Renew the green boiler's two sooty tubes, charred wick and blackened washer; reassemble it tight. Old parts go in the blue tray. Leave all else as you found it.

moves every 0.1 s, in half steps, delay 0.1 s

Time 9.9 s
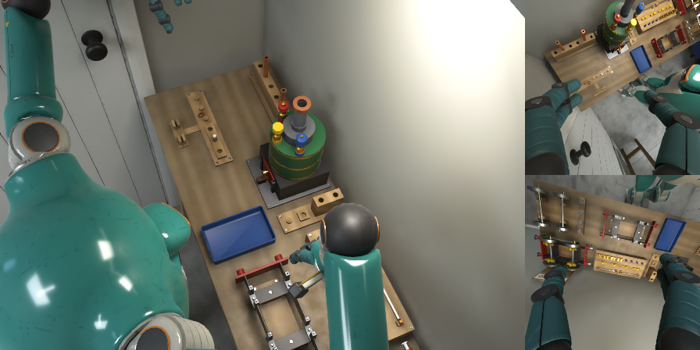C561 R527720318500600499439501579126t500425646i512574647m488574647e525689249 L457709461534590474479480404089t500554646i512448647m488448647e381705464

L622508449516540501500e609468491
L613518440511530507500e606470484
L602528436507520512500e597470475
L586536438507512515500e588470470
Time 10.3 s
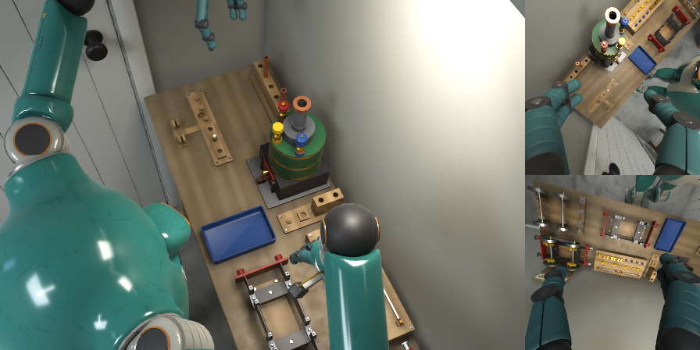C561 R527720318500600499439501579126t500425646i512574647m488574647e525689249 L480710452528593474453490412089t500554646i512448647m488448647e406699462

L576536441507508515500e576468464
L567536446508506514500e572470462
L559534452513504513500e565472460
L549530459514502512500e557472459
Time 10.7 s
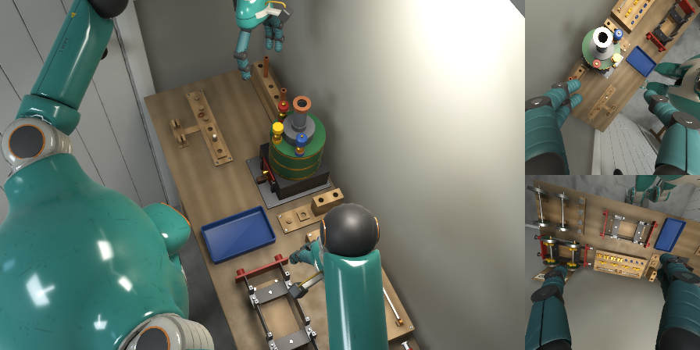C561 R527720318500600499439501579126t500425646i512574647m488574647e525689249 L498718439514596477446488417089t500554646i512448647m488448647e424692454

L542522465515500509500e550470456
L535520470515500509500e543474457
L530516477515500506500e538476461
R500502500 L525516483514500505500e530480467
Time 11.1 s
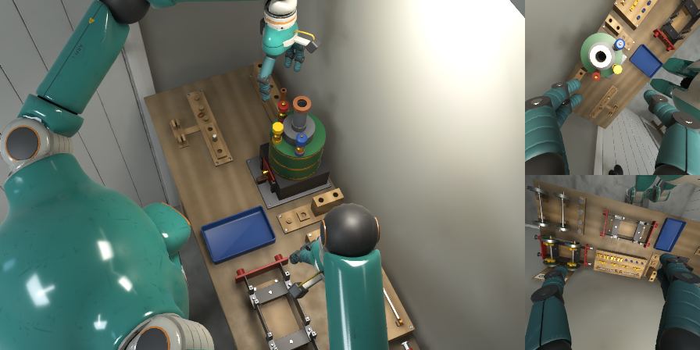C561 R527720317500600499439501579126t500425646i512574647m488574647e525689249 L509724430504599488446492416089t500554646i512448647m488448647e436686445

L521508488512500503500e522482470
L515504491510500503500e520486474
L509504493507500502500e514490482
L506504495506500501500
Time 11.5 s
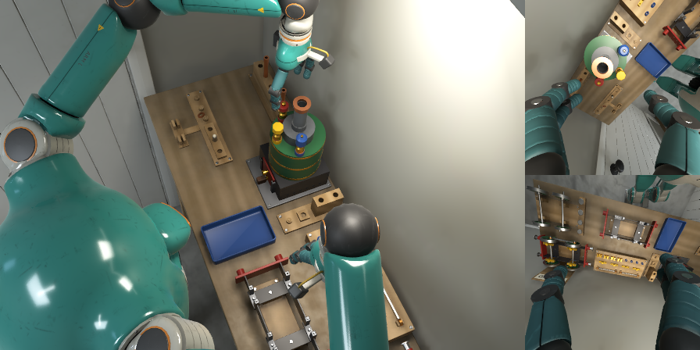C561 R527720317500600499439501579126t500425646i512574647m488574647e525689249 L514727427501600497446498416089t500554646i512448647m488448647e441682438

hold
hold
hold
L515514506
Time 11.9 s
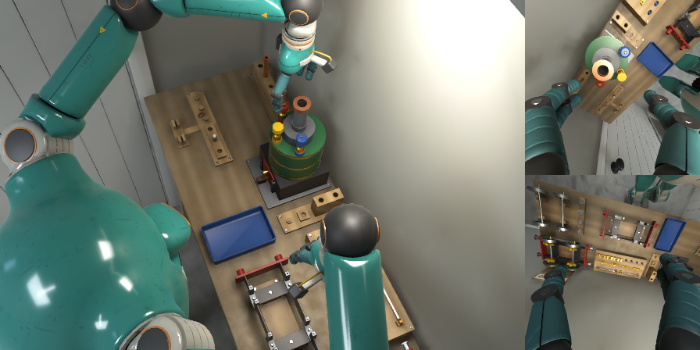C561 R527720317500600499439501579126t500425646i512574647m488574647e525690249 L515727426500600500446500416089t500554646i512448647m488448647e442682437

L528528514
L531532514
L526524510500498500500
L513514507
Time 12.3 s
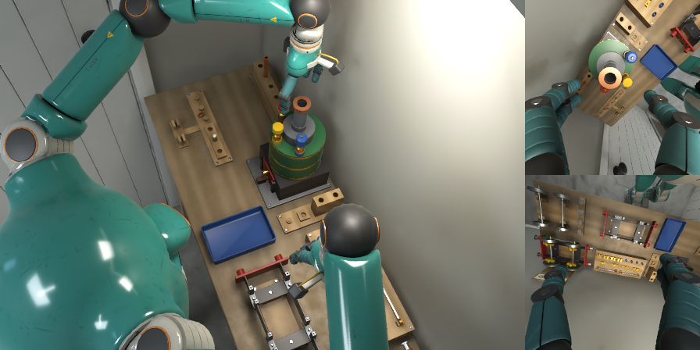C561 R527720318500600499439501579126t500425646i512574647m488574647e525690249 L520732428500600500446500416089t500554646i512448647m488448647e446685435

hold
hold
hold
hold
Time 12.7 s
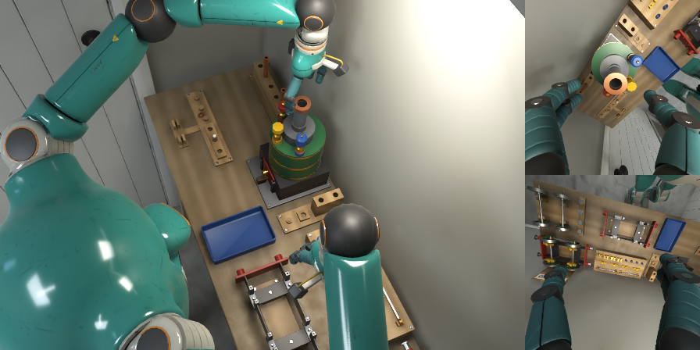C561 R526720317500600499439501579126t500425646i512574647m488574647e525690249 L521734429500600500447500415089t500554646i512448647m488448647e448687434

hold
hold
L500526497
L501556494
L500576497
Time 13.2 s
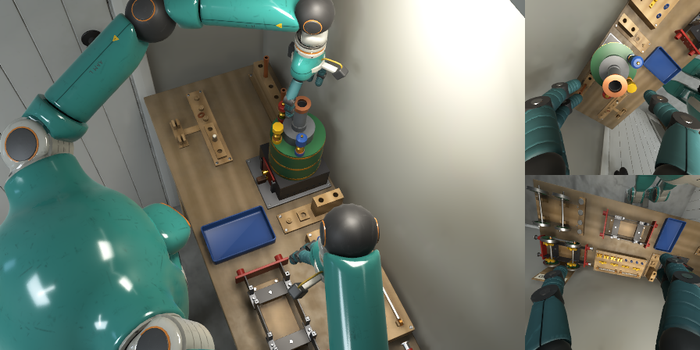C561 R526720317500600499439501579126t500425646i512574647m488574647e525690249 L521738429500600500447500415089t500554646i512448647m488448647e448687435

L500582497
L501584494e504528512
L501578494
L501562494
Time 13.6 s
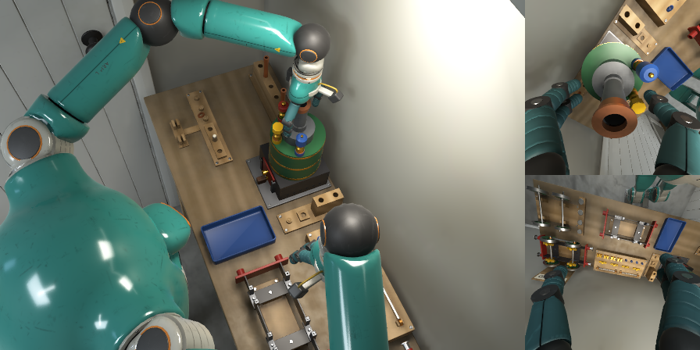C561 R527720318500600499439501579126t500425646i512574647m488574647e525690249 L522753428500600500447500415089t500554646i512448647m488448647e448694439

L499548496
L499524498
hold
hold
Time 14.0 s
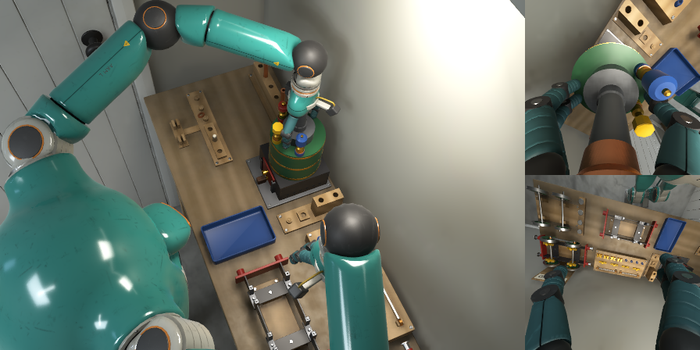C561 R527720318500600499439501579126t500425646i512574647m488574647e525689249 L522764427500600500447500415089t500554646i512448647m488448647e449698440

Lt500493500i500503500m500503500
Lt500492500i500504500m500504500
Lt500494500
Lt500498500i500504500m500504500
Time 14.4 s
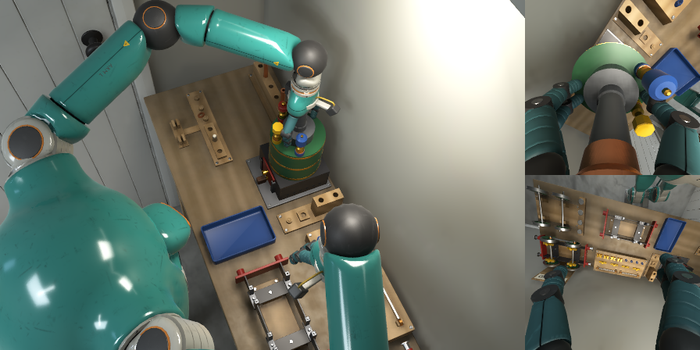C561 R527720317500600499439501579126t500425646i512574647m488574647e525689249 L521764427500600500447500415080t500548646i512450647m488450647e449698440

Li500504500m500504500
Li500504500m500504500
Lt500498500i500504500m500504500
Lt500497500i500504500m500504500
Lt500497500i500500499m500504500
Lt500497500i500499500m500499500
Lt500497500i500504500m500503500
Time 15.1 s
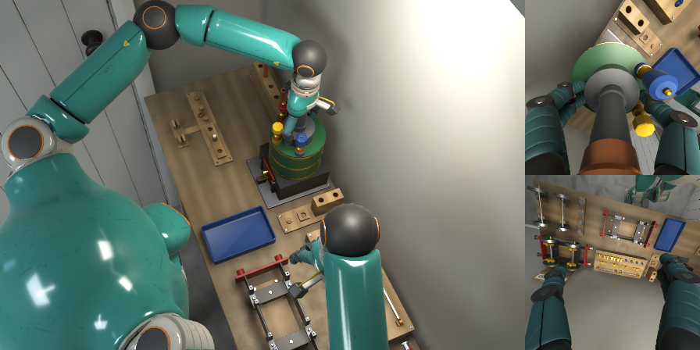C561 R527720318500600499439501579126t500425646i512574647m488574647e525689249 L521764428500600500447500415073t500546646i512456647m488456647e449698440

Lt500486498i500513499m500512498
Lt500476496i500521498m500521497
Lt500473495i500522497m500523497
Lt500471494i500524496m500525496
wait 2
L502472499
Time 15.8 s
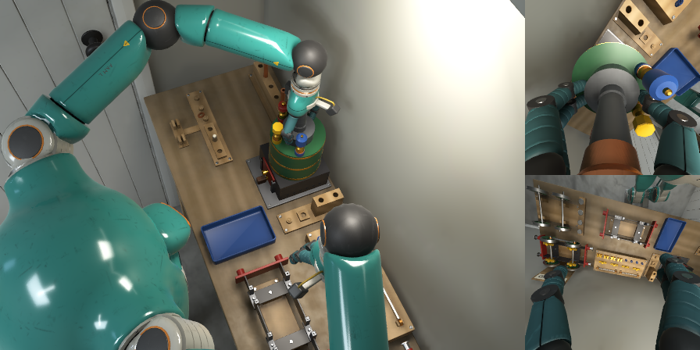C561 R527720318500600499439501579126t500425646i512574647m488574647e525689249 L521764428500600500447500415068t500543645i512458647m488458647e449698440

L502442499
L500418500
L497416502
L491424512
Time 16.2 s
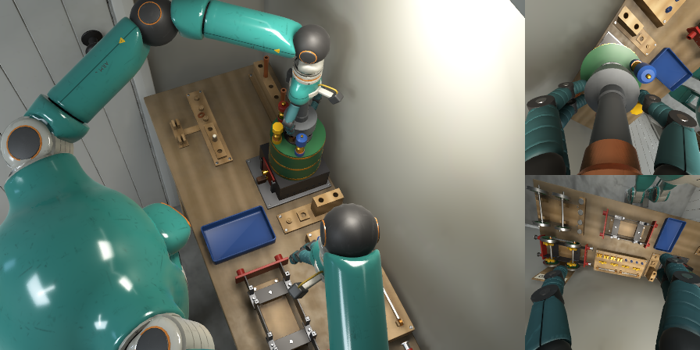C561 R527720317500600499439501579126t500425646i512574647m488574647e525689249 L521751427500600500447500415068t500543645i512458647m488458647e448694439

L481444527
L464470551
L447490569e448490540
L433502587e434494549
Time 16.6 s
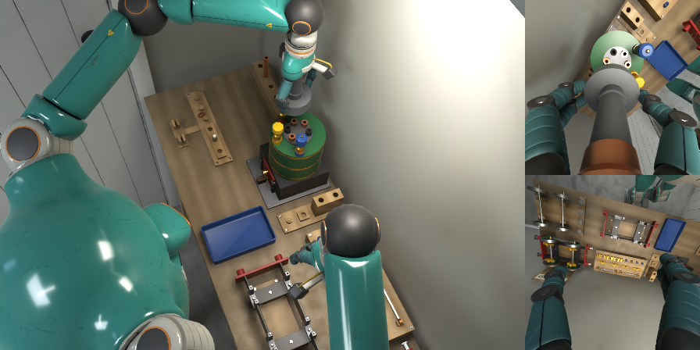C561 R527720317500600499439501579126t500425646i512574647m488574647e525689249 L516741435500600500447500415068t500543645i512458647m488458647e443689441

L425508596e425500550
L427530595
L435554586501500502500
L448584570
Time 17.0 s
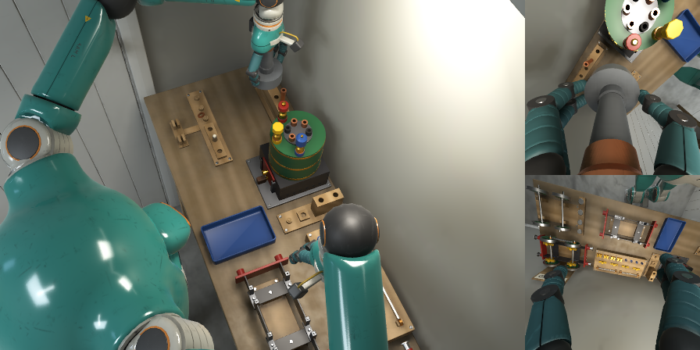C561 R526720317500600499439501579126t500425646i512574647m488574647e525689249 L500745456501600500447500415068t500543645i512458647m488458647e427689451

L462602555
L469612544
L471614540500502500500e482546522
L471616540e486546518
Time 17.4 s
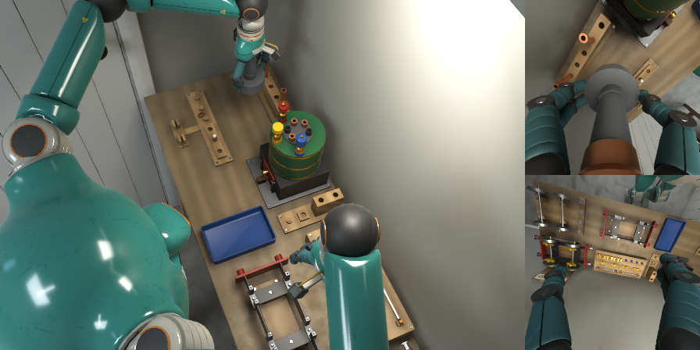C561 R527720318500600499439501579126t500425646i512574647m488574647e525689249 L492768468500600500447500415068t500543645i512458647m488458647e419699459

L472614539e489550516
L474606535e494550512
L476596531e496546508
L481580525
